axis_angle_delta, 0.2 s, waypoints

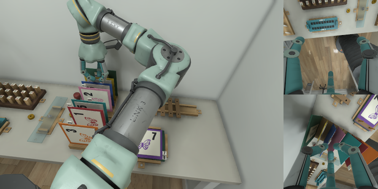R 511 -331 201, 0 0 -100, -90 43 0, 17, tips 0 -17 147, 14 8 146, -14 8 147. L 484 166 327, 0 0 -100, 0 -100 0, 142, tips 0 82 147, 71 -41 147, -71 -41 147. Base. Camera 13 -316 595, 65 -26 -71, -32 -94 5

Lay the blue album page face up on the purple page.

right position: 0.4 0.3 -0.3; rotation: 0.02 0.03 1.00 1.9; gripper: 1.8; index: 0.1 0.0 0.0; middle: 0.0 0.0 0.0
left position: 0.0 0.0 0.0; rotation: -0.57 -0.66 0.48 0.1
base: 0.0 0.0 0.0
